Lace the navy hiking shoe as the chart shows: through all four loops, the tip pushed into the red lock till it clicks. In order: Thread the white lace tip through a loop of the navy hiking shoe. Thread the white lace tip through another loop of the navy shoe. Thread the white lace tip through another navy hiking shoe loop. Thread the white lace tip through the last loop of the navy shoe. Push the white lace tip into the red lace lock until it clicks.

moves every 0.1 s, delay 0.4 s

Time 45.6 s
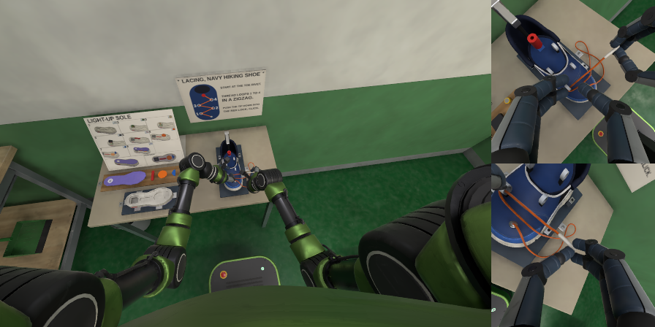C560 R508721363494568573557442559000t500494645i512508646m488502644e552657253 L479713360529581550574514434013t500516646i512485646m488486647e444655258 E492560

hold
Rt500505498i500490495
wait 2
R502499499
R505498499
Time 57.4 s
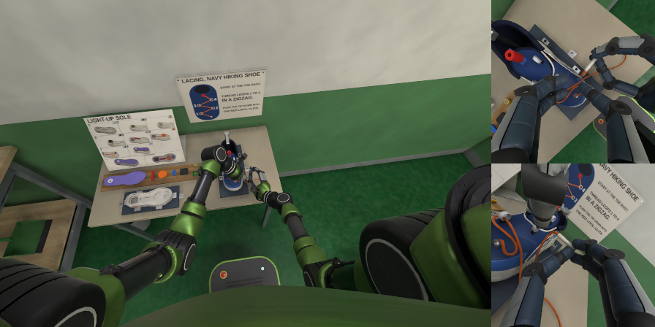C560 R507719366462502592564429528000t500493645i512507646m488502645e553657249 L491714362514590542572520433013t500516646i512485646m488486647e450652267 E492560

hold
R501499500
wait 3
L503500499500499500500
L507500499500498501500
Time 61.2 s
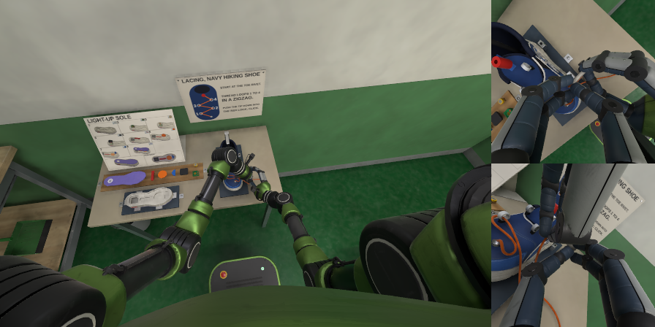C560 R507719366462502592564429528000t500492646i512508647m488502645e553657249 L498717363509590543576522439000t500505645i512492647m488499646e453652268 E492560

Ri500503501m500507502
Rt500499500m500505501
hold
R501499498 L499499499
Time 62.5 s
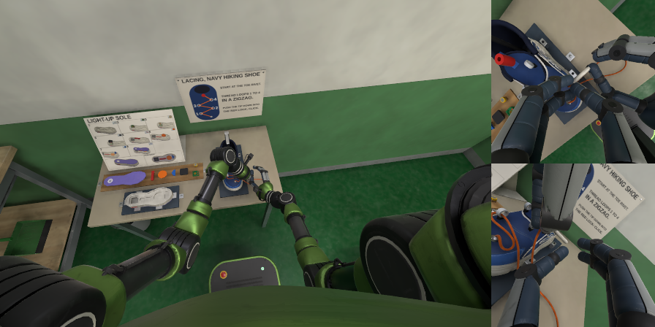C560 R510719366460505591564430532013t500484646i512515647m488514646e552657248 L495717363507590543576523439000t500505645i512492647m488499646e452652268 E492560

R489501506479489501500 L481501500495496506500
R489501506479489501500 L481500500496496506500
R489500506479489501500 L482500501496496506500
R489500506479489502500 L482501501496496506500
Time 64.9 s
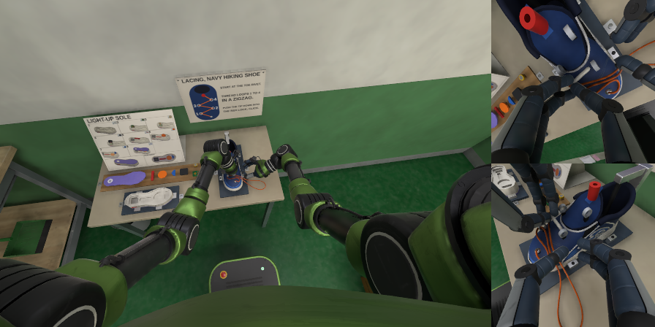C560 R497725372427560533536492593013t500484646i512515647m488514646e549648294 L476723368484594529578530445000t500505645i512492647m488499646e452647278 E492560

R495501498 L507502501500502496500
R495501498 L507502501501501495500
R496500498 L507501501501501495500
R496500499 L507501501501501496500
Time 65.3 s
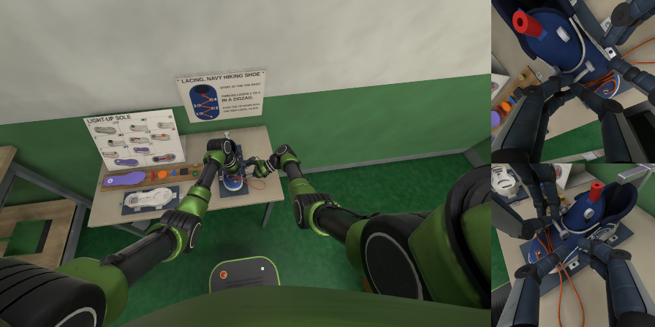C560 R495725371427559533536492593013t500484646i512515647m488514646e548648294 L478723368483595528577530443000t500505645i512492647m488499646e453646280 E492560

R495501499 L506501500500502497500
R494502500 L504500500
R494502500 L502500500500501499500
R494501500
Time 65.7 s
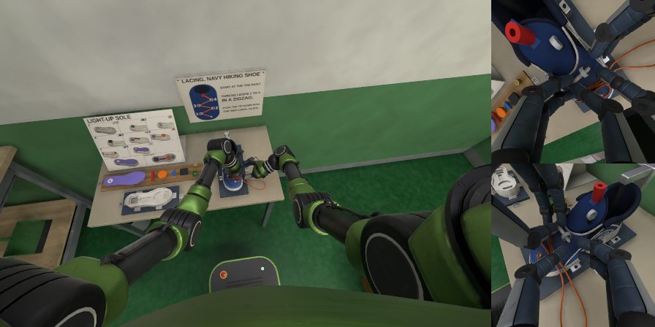C560 R494726371426559533536492593013t500484646i512515647m488514646e548647295 L481724368489595529577526442000t500505645i512492647m488499646e453646280 E492560

R495501499
hold
hold
hold
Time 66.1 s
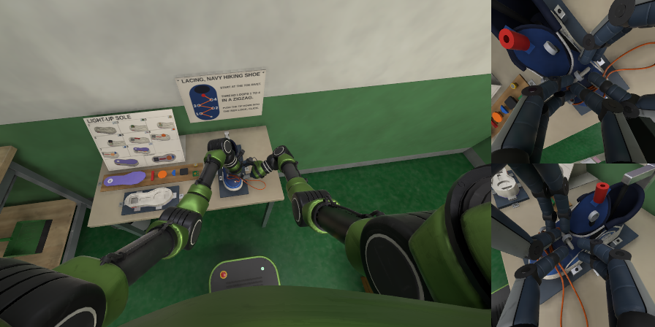C560 R492727372426559533536492593013t500484646i512515647m488514646e547646296 L482724369491595529577525441000t500505645i512492647m488499646e453646281 E492560

Rt500505500i500496500m500496500
Ri500495500
Rt500506500i500495500m500495500
Rt500506500i500495500m500495500
R500499499t500506500i500495500m500495500
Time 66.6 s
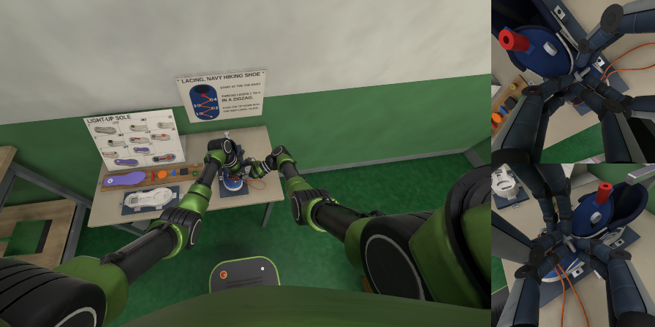C560 R491727372426559533536492593013t500485646i512514647m488514646e547646297 L482724369491595529577525441000t500505645i512492647m488499646e453646281 E492560

Rt500501500i500495500m500495500
Rt500505497i500497498m500498499
Rt500512494i500492496m500494497
Rt500515492i500491495m500493496
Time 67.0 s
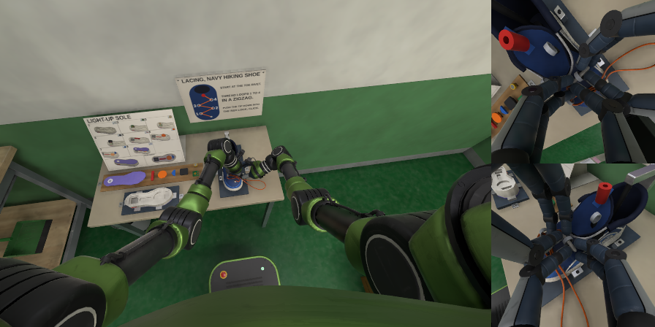C560 R491727371426559533536492593000t500491646i512508647m488508647e547646297 L482724369491595529577525441000t500504645i512492647m488499646e453646281 E492560

Rt500512494i500493496m500495497
Rt500513494i500491496m500496498
Rt500514493i500489495m500495497 Lt500493497i500508497m500505498
Rt500507496i500493497m500499499
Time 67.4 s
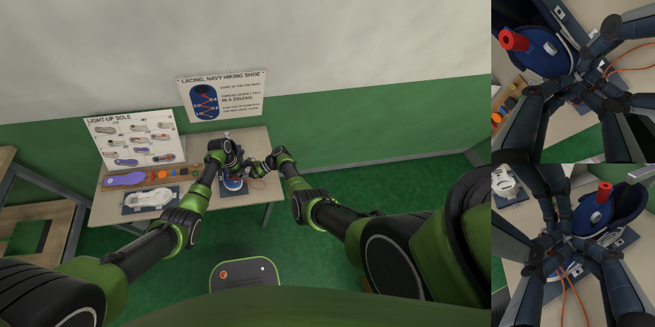C560 R491727371426559533535492593000t500492645i512507646m488503645e547646297 L482724369491595529577525441000t500504645i512492647m488499646e453646281 E492560

Rt500506498i500494498m500500499
Rm500499500 Lt500492496
Rm500499500
Ri500493497
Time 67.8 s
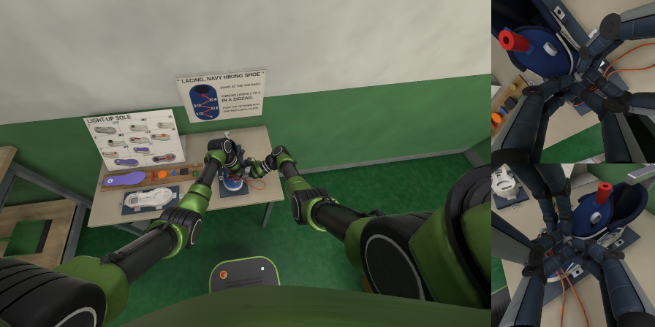C560 R491727372426559533536492593000t500495644i512507646m488502644e547646297 L482724369491595529577525441000t500505645i512493647m488498646e453646281 E492560

hold
hold
Lt500493497i500507497m500504498
Lt500500499i500502498m500497499
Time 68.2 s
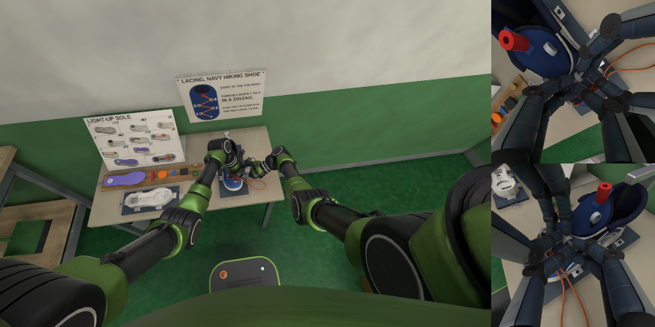C560 R491727372426559533536492593000t500494645i512507646m488503644e547646297 L482724369491595529577525441000t500505645i512493647m488498646e453646281 E492560

Lt500508500i500495499m500490500
Lt500510501i500493500m500488501
Lt500510501i500493500
Lt500505501i500496501
Lm500498500
hold
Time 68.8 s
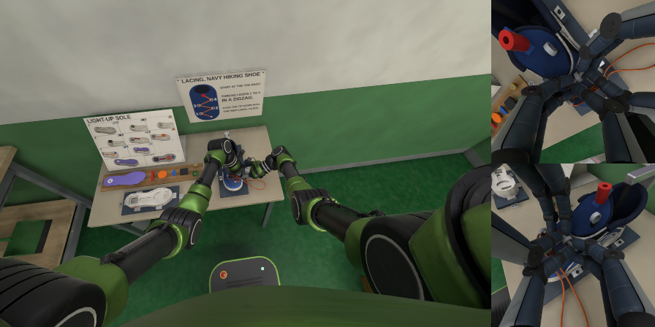C560 R491727372426559533536492593000t500495645i512507646m488503644e547646297 L482724369491595529577525441000t500509645i512491646m488493646e453646281 E492560

Ri500492496m500498499
hold
R500499499
R501499499 L500498498
R504499500 L500496498
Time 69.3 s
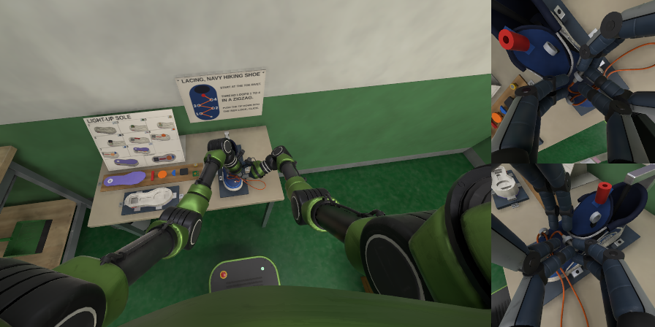C560 R491727372426559533536492593000t500495645i512507646m488503644e547646297 L482724369491595529577525441013t500516646i512485647m488486647e453646281 E492560

R506500501 L499494497
R508500501 L499492497
R509501501501500499500 L499492496
R510500501503501498500 L501492497500500499500
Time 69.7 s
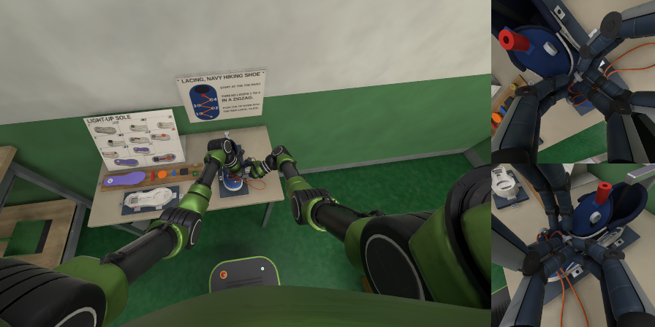C560 R492727372426559533536492593000t500495645i512507646m488503644e547646297 L482724369491595529577525441013t500516646i512485647m488486647e453646281 E492560

R510499500507503497500 L503492499500501497500
R510497499511505496500 L505491501500501495500
R509496498515506494500 L507491502499502494500
R509494498518507493500 L508491503499502494500
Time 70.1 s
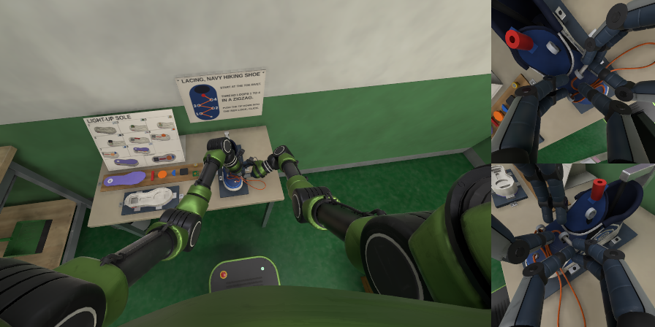C560 R495728373427559534536491593000t500495645i512507646m488503644e548646297 L482722368491595529577525441013t500516646i512485647m488486647e453647279 E492560

R509494498520508492500 L510492504499503493500
R509494498520508493500 L510494504499503492500
R509495498519507493500 L512497505498503491500
R508495498517507494500 L512501504498503491500
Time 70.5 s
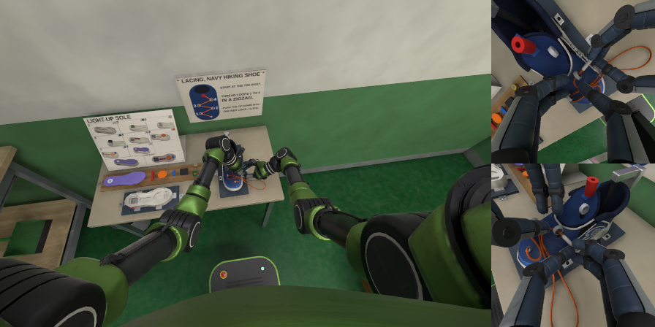C560 R498727373432558545540478589000t500495645i512507646m488503644e549652285 L484719369497596528577520440013t500516646i512485647m488486647e453646280 E492560

R507495499516506494500 L513504505498503490500
R505496499513505495500 L512506504498503491500
R504497499510504496500 L510506502499503492500
R503498498506503498500 L506503501499502495500
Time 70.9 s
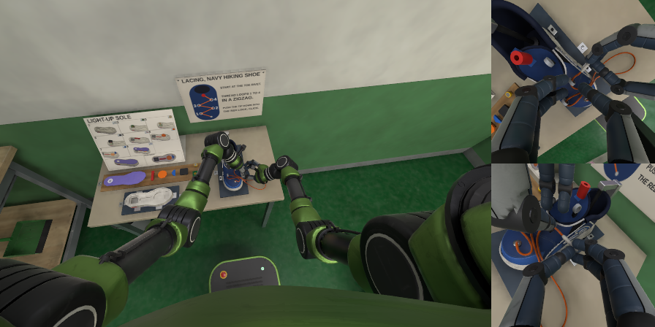C560 R501725374441551563544455578000t500495645i512507646m488503644e550655271 L488718370507596526577512437013t500516646i512485647m488486647e453644285 E492560

L503501499500501497500
hold
hold
hold
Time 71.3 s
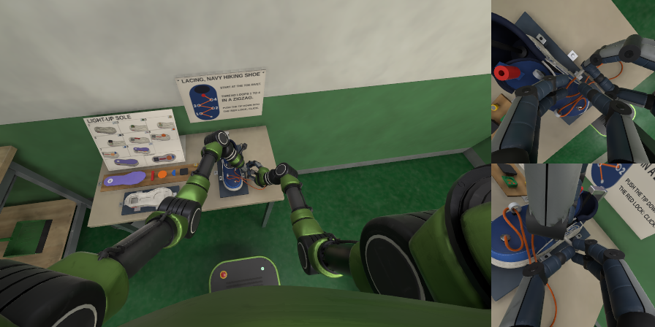C560 R503724374448544573545442567000t500495645i512507646m488503644e550656265 L493720372518595524575503434013t500516646i512485647m488486647e453641289 E492560

L501501499
L502502500
L504504501499499500500
L505505502
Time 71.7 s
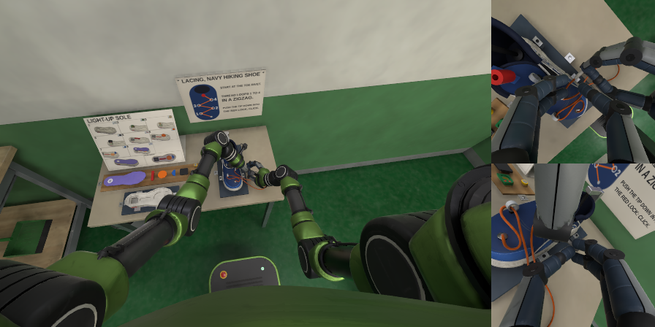C560 R504724374449543574546441566000t500495645i512507646m488503644e550657264 L493720372519595524575502434013t500516646i512485647m488486647e453641289 E492560

L505506501
L504505501
L503504500
hold
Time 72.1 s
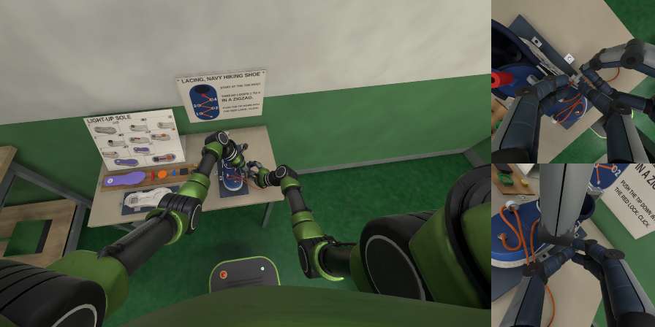C560 R504724374449543574546441566000t500495645i512507646m488503644e551657264 L494722373519595523575501434013t500516646i512485647m488486647e454640291 E492560

Rt500507497i500490496m500496499 L501501499
Rt500509495i500488495m500495498 Lt500501500
Rt500511494i500487494m500494497 Lt500502500
R499499499t500511494i500490496m500495498
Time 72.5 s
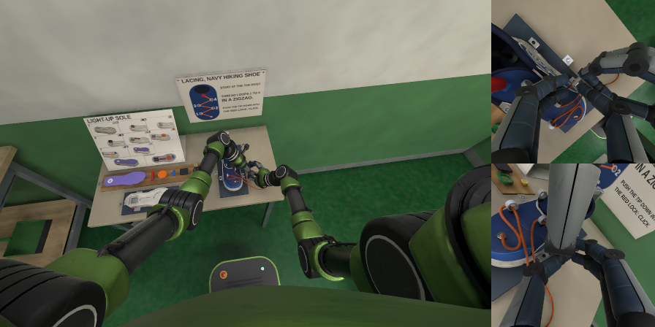C560 R504724374449543574546441566000t500495645i512507646m488503644e550657264 L495723373518596523575501434012t500514645i512485647m488486647e454639292 E492560

Rt500507497i500493498m500498500
Rt500503499i500496499m500501501
Lt500497501i500506500m500505500
hold
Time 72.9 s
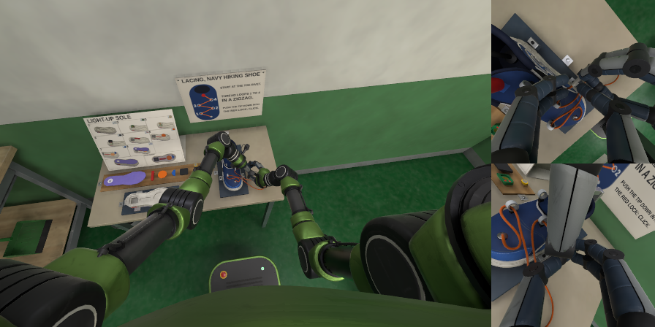C560 R504724374449543574546441567000t500496644i512507646m488503644e550657264 L495723373518596523575501434012t500514645i512485647m488486647e455638293 E492560

Lt500496501i500506500m500505500
Lt500495500i500506500m500505500
Lt500494500i500506500m500506500
Lt500498499i500506499m500506499
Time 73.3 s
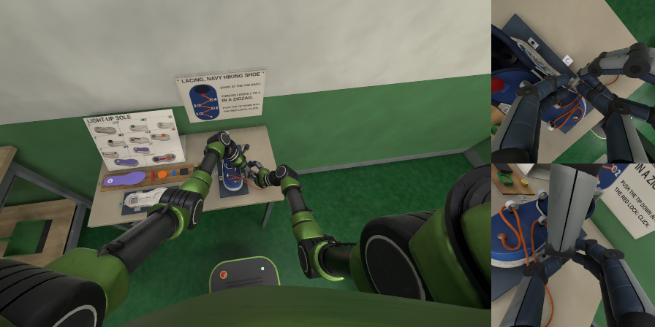C560 R504724374449543574546441567000t500495645i512508647m488504645e550657264 L495723373519595523575501434006t500513646i512489647m488489647e455638293 E492560

Li500501499m500507499
Lt500500499m500507499
Lt500496499i500504499m500503499
Lt500491497i500508497m500505497
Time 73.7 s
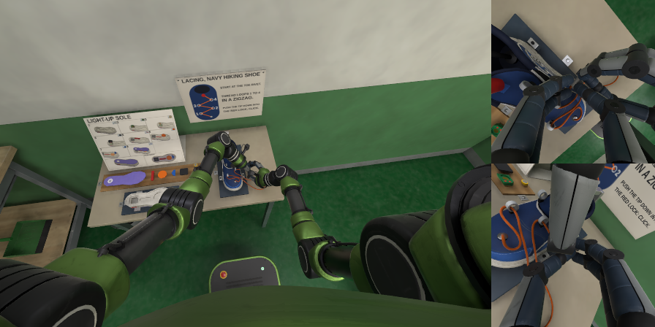C560 R504724374449543574546441567000t500495645i512508647m488504645e550657264 L495723373518595523575501434000t500509646i512493648m488493647e455638293 E492560

Lt500487494i500512495m500508495
Lt500486493i500513494m500509495
hold
hold
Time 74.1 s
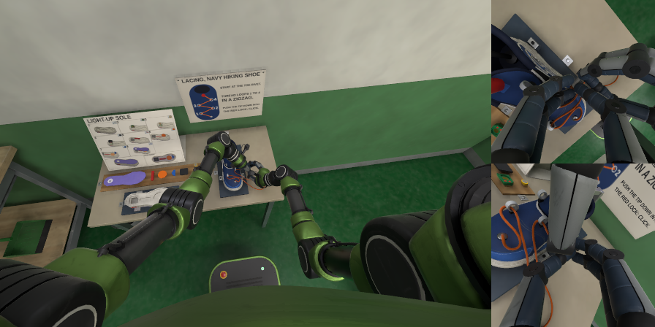C560 R504724374449543574546441567000t500495645i512508647m488504645e550657264 L495723373518595523575501434000t500508646i512494648m488497646e455638293 E492560

Rt500502499i500497499 Lt500491496i500511495m500503498
Rt500501500i500499500 Lt500495498i500508497m500501500
Rt500499500i500501500m500501500
Rt500498500i500503500m500503500 Lm500501500
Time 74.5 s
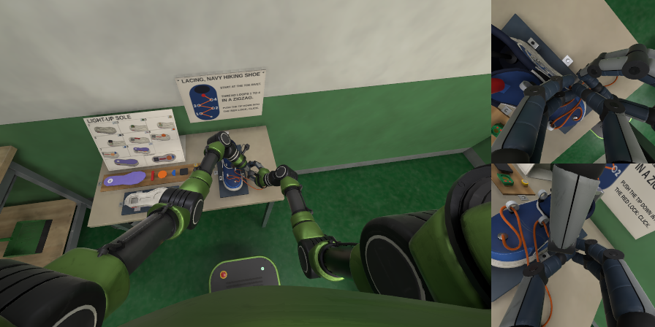C560 R504724373449543574546441567000t500495645i512508647m488504645e550657264 L495723373518595523575501434000t500507645i512494647m488499645e455638293 E492560

Rt500496499i500504499m500505500
Rt500492500i500506500m500507501
Rt500492500i500506500m500507501
Rt500494501i500503500
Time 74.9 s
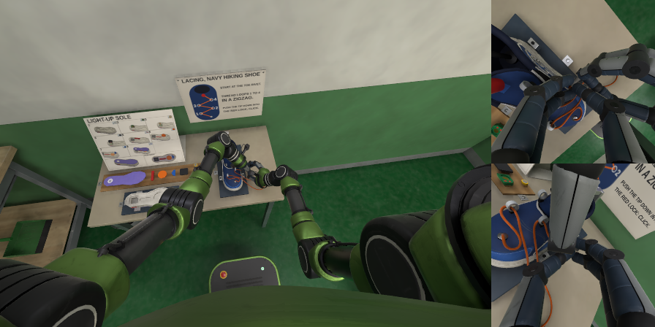C560 R504724374449543574546441567000t500494645i512509647m488505645e550657264 L495723373518595523576501434000t500507645i512493648m488498646e455638293 E492560

Rm500504501
Rt500498501
hold
Rt500498500
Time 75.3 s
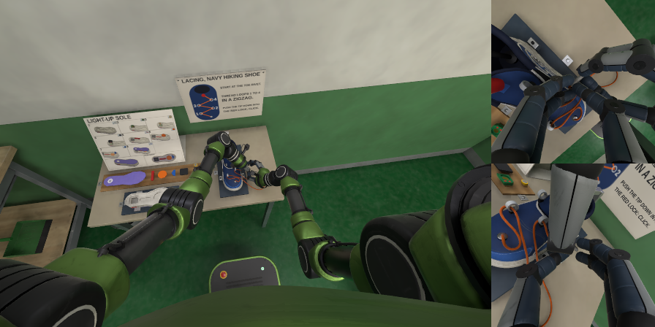C560 R504724374449543574546441566012t500485645i512515647m488513646e550657264 L495723373518596523575501434000t500507645i512493648m488498646e455638293 E492560

hold
hold
R500500500
R500500501t500501500
R501500502
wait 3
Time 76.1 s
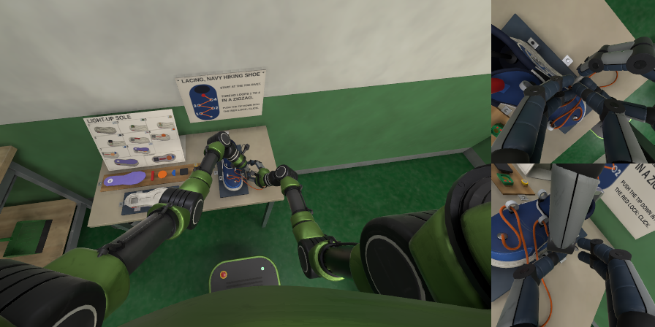C560 R504724374449543574546441567014t500483645i512515647m488514647e550657265 L495723373518595523575501434000t500507645i512493648m488498646e455638293 E492560

Rt500502500i500497500m500497500
Rt500505500i500495500m500495500
Ri500495500m500495500
Rt500505500i500494500m500494500
Rt500505500i500494500m500494500
Rt500505500i500494500
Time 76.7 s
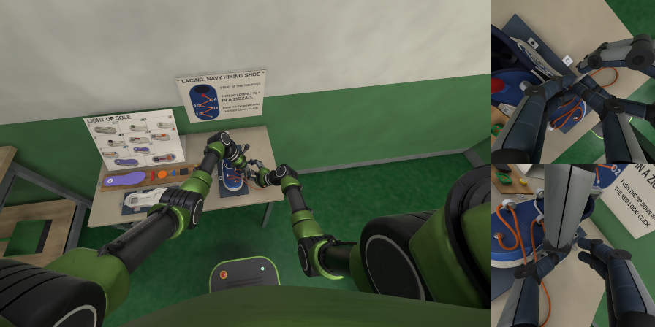C560 R504724374449543574546441566009t500486645i512513647m488512647e550656265 L495723373518595523575501434000t500507645i512493648m488498646e455638293 E492560

Rt500502499i500497499m500498499
Rt500508496i500492496m500494497
Rt500514492i500487493m500490494
Rt500517491i500485492m500488494
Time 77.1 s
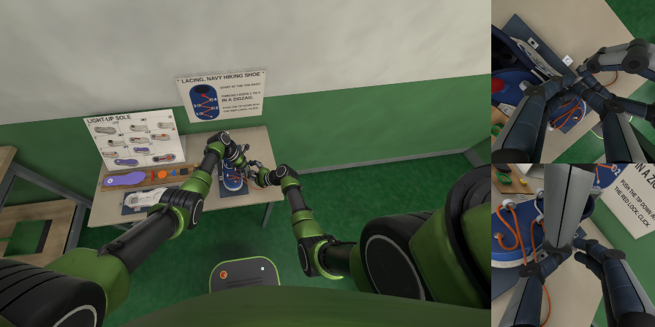C560 R504724374449543574546441567000t500491646i512508648m488506647e550656265 L495723373518596523575501434000t500507645i512493648m488498646e455638293 E492560

hold
Ri500484492
hold
hold
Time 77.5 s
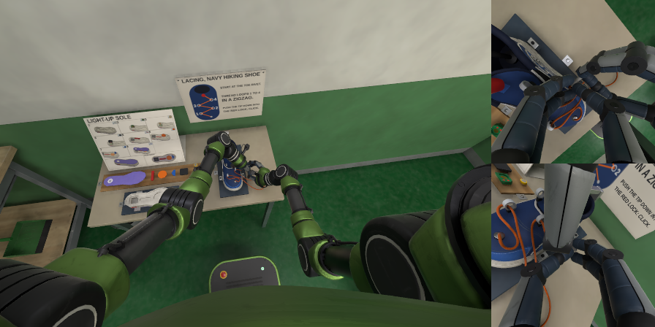C560 R504724374449543574546441567000t500493644i512507647m488501644e550656265 L495723373519595523575501434000t500507645i512493648m488498646e455638293 E492560

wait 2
Lt500495498i500507497m500501499
Lt500499499i500502498m500496500
Lt500505500i500495499m500490501
Lt500508500i500492499m500488501
Lt500507500i500492499
Li500495500
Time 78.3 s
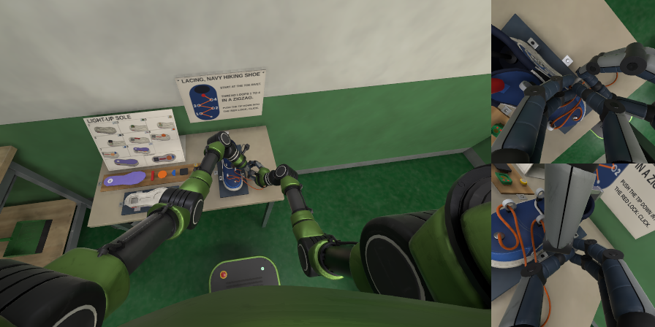C560 R504724374449543574546441567000t500494644i512507647m488500644e550656265 L495723373519595523575501434000t500508645i512493647m488496645e455638293 E492560

Li500498500
hold
Lt500501501
hold
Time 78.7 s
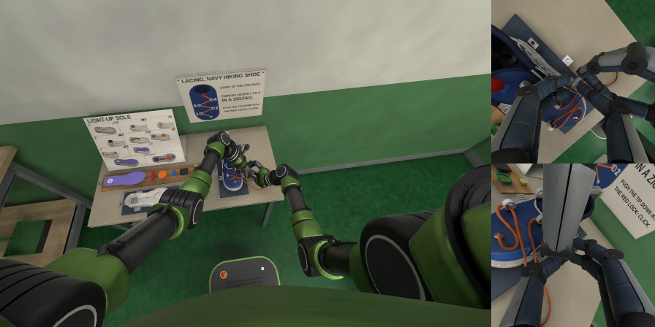C560 R504724374449543574546441567000t500494644i512507647m488500644e550656265 L495723373518596523575501434012t500515645i512485646m488486646e455638293 E492560

R500499499
R502499499 L499498498
R506498498 L499496498
R510498497 L498494497
R514497497 L497492496
R517497497 L497491496
R518496496 L496491497501500499500
R518496496 L497491498502500499500
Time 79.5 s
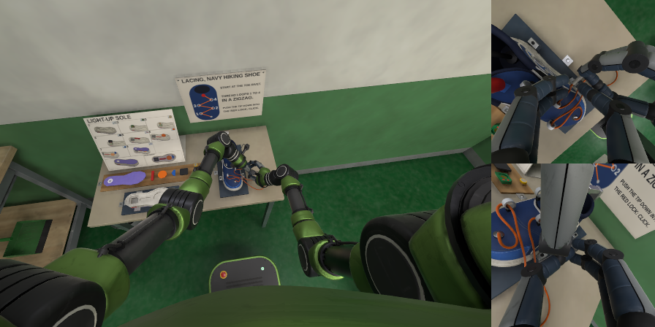C560 R505724374449543574546441567000t500494644i512507647m488500644e551657264 L495723373519595523575501434013t500516646i512485646m488486646e454639292 E492560

R518496496 L497492498503501499500
R518496496 L498492498504501499500
R518497496 L497492499505501499500
R518496496t500514493i500483491 L497492498505501498500
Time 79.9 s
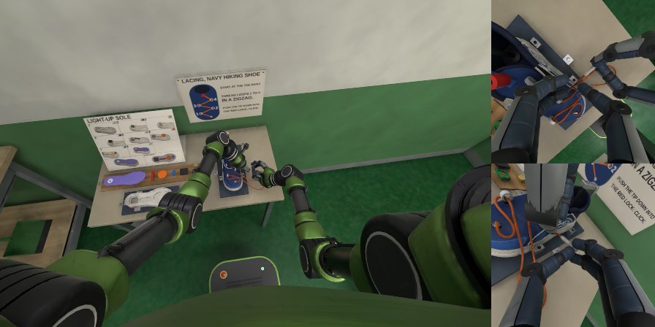C560 R511723373448543574546441567000t500494644i512507647m488500644e551657263 L494720373519595524576501434013t500516646i512485646m488486646e453641289 E492560

R518496496 L497492499505502498500
R518496496 L498492499504502498500
R518497496 L497492499504502499500
R518497497 L497492499505502499500
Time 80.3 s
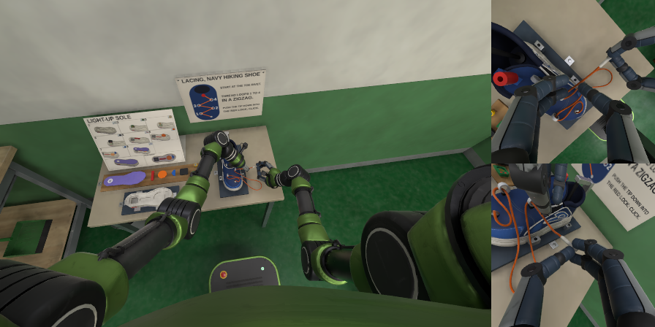C560 R517722372448543574546441567000t500494644i512507647m488500644e552657261 L493718372520594528575504434013t500516646i512485646m488486646e452644285 E492560

R518496497 L497493499505501499500
R519496496 L497494498504501499500
R519496496 L498495499504501499500
R518496496 L498496499504502499500
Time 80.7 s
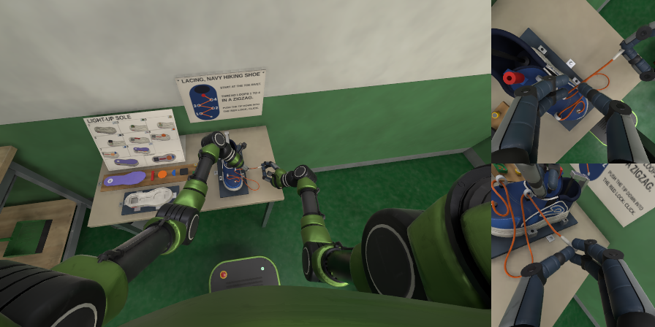C560 R524721371448543574546441567000t500494644i512507646m488500644e553657261 L493715373523592533573506432013t500516646i512485646m488486646e451645283 E492560

R518496496 L498497499504502499500
R518497496 L497497499504501498500
R518497496 L497497499504501498500
R518496496 L497498499504501499500
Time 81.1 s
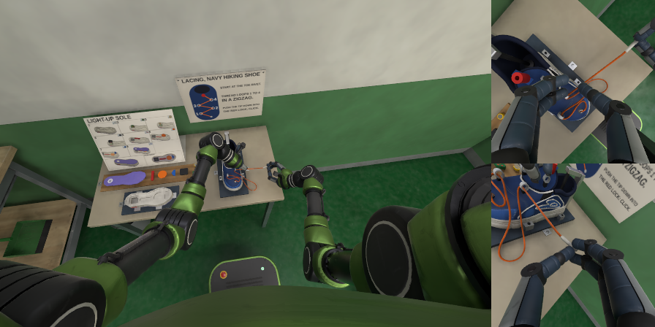C560 R531720370448543574546441566000t500494644i512507646m488500644e553657260 L492713373525590537572508431013t500516646i512485646m488486646e450647280 E492560

R518496496 L498498498504501499500
R518496496 L498498498504501499500
R518496496 L498498498504502499500
R518496497 L497497499504502499500
